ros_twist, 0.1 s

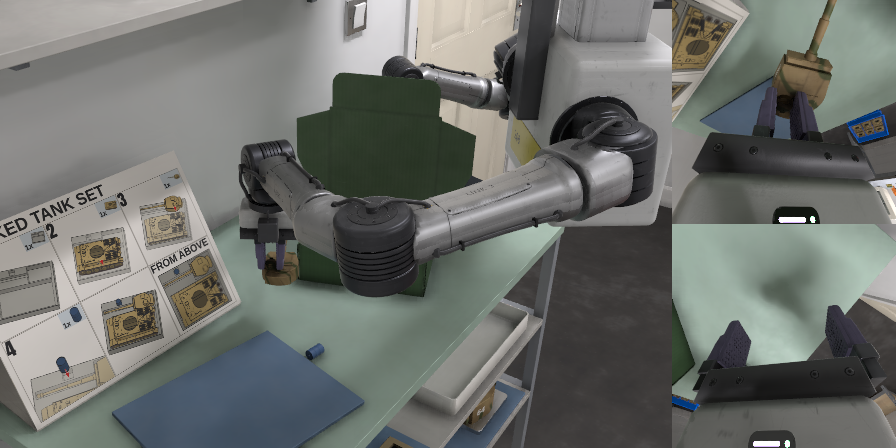R 304 -450 107, 33 0 -94, 0 -100 0, 94. L 529 83 136, 1 1 -100, -100 5 -1, 20. Base. Camera 481 1198 832, -5 -87 -49, -100 5 1

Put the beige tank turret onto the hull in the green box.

right_twist: {linear: {x: 0.000, y: 0.000, z: 0.000}, angular: {x: 0.00, y: 0.00, z: 0.00}}
right_gripper: {position: 0.094}
left_twist: {linear: {x: -0.202, y: -0.176, z: 0.040}, angular: {x: 0.01, y: 0.01, z: 1.10}}
left_gripper: {position: 0.000}
cmd_vel: {linear: {x: 0.000, y: 0.000}, angular: {z: 0.00}}
